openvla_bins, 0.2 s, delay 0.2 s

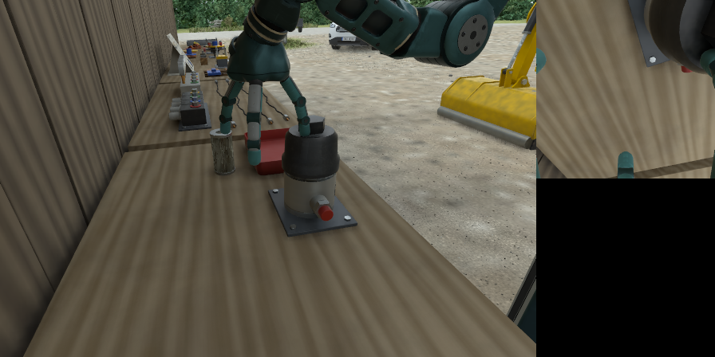R -10 -72 519, 3 88 47, 80 26 -54, 148, tips 0 -84 152, 70 40 154, -73 42 152. Base. Camera 364, -3 -88 -47

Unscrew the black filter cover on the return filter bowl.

137 123 136 128 128 128 255 128 128 128 130 129 128 128 128 128 128 128 128
